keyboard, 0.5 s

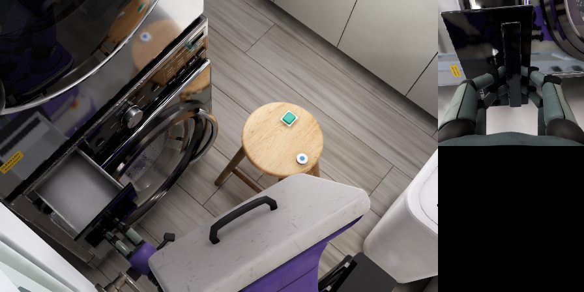R -216 1254 333, -76 2 65, 2 100 -1, 13, tips 18 -13 143, 18 16 145, -18 18 145, -18 -11 142. Camera 2112, 3 91 41, 100 -4 0

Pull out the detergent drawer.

> s1 z7 thumb 0 -13 3 index 0 20 8 middle 0 21 8 ring 0 -15 5
